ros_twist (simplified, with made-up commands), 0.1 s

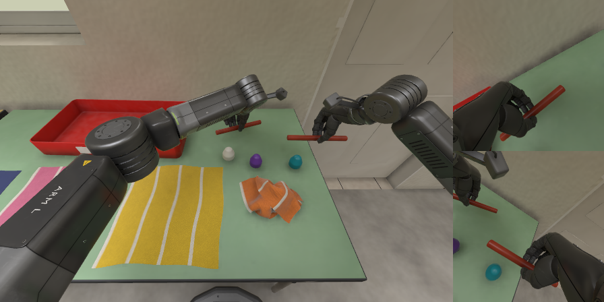R 555 -283 127, 0 10 -99, 100 -1 0, 13, tips 14 34 124, 21 61 125, 5 62 125, -12 61 122, -27 60 109. L 664 -46 78, 2 0 -100, -97 -25 -2, 13, tips 16 -34 124, 21 -63 125, 4 -62 124, -13 -59 122, -27 -60 110. Base. Head 0 40. Camera 142 -2 512, 68 0 -74, 0 -100 0

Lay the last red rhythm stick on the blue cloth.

right_twist: {linear: {x: -0.009, y: 0.022, z: 0.000}, angular: {x: 0.00, y: 0.00, z: 0.00}}
right_gripper: {position: 0.001}
right_thumb: {thumb_x: 0.000, thumb_y: 0.000, thumb_z: 0.000}
right_index: {index_x: 0.000, index_y: 0.000, index_z: 0.000}
right_middle: {middle_x: 0.000, middle_y: 0.000, middle_z: 0.000}
right_ring: {ring_x: 0.000, ring_y: 0.000, ring_z: 0.000}
right_little: {little_x: 0.000, little_y: 0.000, little_z: 0.000}
left_twist: {linear: {x: -0.092, y: 0.125, z: 0.089}, angular: {x: 0.00, y: 0.04, z: -0.26}}
left_gripper: {position: 0.000}
left_thumb: {thumb_x: 0.000, thumb_y: 0.000, thumb_z: 0.000}
left_index: {index_x: 0.000, index_y: 0.000, index_z: 0.000}
left_middle: {middle_x: 0.000, middle_y: 0.000, middle_z: 0.000}
left_ring: {ring_x: 0.000, ring_y: 0.000, ring_z: 0.000}
left_little: {little_x: 0.000, little_y: 0.000, little_z: 0.000}
cmd_vel: {linear: {x: 0.000, y: 0.000}, angular: {z: 0.00}}
head: {pan: 0.00, tilt: 0.00}
